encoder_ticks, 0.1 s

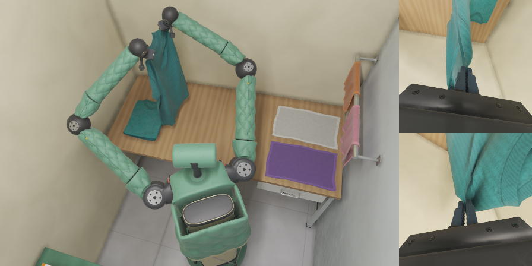R joints 123 23 -88 67 -87 85 -147, 945 -74 1549, 56 13 -82, -22 98 0, 6. L joints 126 34 -78 95 96 -97 32, 732 80 1570, 56 -12 -82, 47 86 20, 2. Torso joints 669. Base. Camera -567 35 2698, 54 -7 -84, -27 -96 -10
3453,2309,1046,2808,1063,3020,377,6,3485,2433,1162,3126,3135,948,2409,2,669,0,0,2048

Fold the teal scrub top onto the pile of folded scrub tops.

3453,2301,1046,2802,1068,3017,370,7,3486,2441,1163,3131,3134,943,2413,0,670,1,1,2041
